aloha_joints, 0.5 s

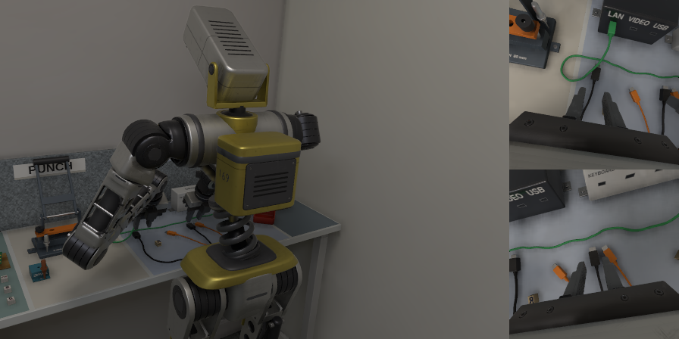R joints 66 30 -106 115 -151 76 -84, 395 -71 49, 47 3 -88, 6 -100 0, 30. L joints 11 28 -46 127 5 -95 53, 369 123 72, 47 1 -88, 1 -100 0, 31. Torso joints 478. Base. Camera -860 549 707, 78 -54 -32, -54 -84 8
[0.190, 0.486, -0.802, 2.210, 0.091, -1.655, 0.924, 0.29, 1.147, 0.519, -1.851, 2.006, -2.641, 1.333, -1.462, 0.28, 0.478, 0.000, 0.000, 0.000]

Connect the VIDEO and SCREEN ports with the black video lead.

[0.185, 0.483, -0.810, 2.037, 0.090, -1.474, 0.889, 0.29, 1.102, 0.493, -1.881, 1.904, -2.689, 1.246, -1.481, 0.28, 0.478, 0.000, 0.000, 0.000]
